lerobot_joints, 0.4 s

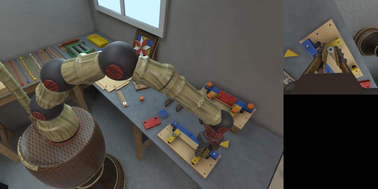R joints 56 37 23 67 0 52 68, 427 -591 85, 1 -1 -100, -82 57 -1, 22. Torso joints 249. Base. Camera 3 -594 820, 51 48 -71, 68 -74 -1
{"j1.pos": 56.3, "j2.pos": 37.1, "j3.pos": 23.0, "j4.pos": 67.2, "j5.pos": 0.2, "j6.pos": 51.9, "j7.pos": 68.4, "grip.pos": 17, "t1.pos": 248.7, "forward.pos": 0.0, "left.pos": 0.0, "turn_left.pos": 0.0}

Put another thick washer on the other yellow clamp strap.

{"j1.pos": 56.2, "j2.pos": 37.5, "j3.pos": 23.3, "j4.pos": 67.3, "j5.pos": 0.2, "j6.pos": 51.0, "j7.pos": 68.5, "grip.pos": 9, "t1.pos": 248.7, "forward.pos": 0.1, "left.pos": 0.0, "turn_left.pos": 0.0}
